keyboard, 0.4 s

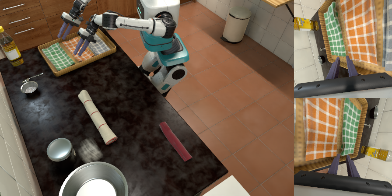R -610 1068 1468, -57 72 -40, -59 -70 -41, 26. L -461 1067 1285, -57 72 -40, 59 69 42, 26. Base. Camera 1897, 0 77 64, 100 0 0

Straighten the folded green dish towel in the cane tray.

R> s1 L> d1 f1 s1 B 27 2 5.2
